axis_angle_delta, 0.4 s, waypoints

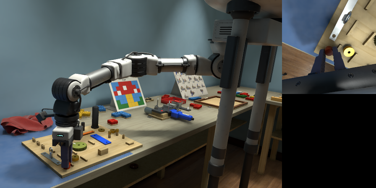R 366 627 34, 0 0 -100, 73 -68 0, 20. Base. Camera -254 925 397, 71 -68 -20, -68 -73 7

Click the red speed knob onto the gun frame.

position: 0.7 -1.0 5.5; gripper: 0.0
base: 0.0 0.0 0.0
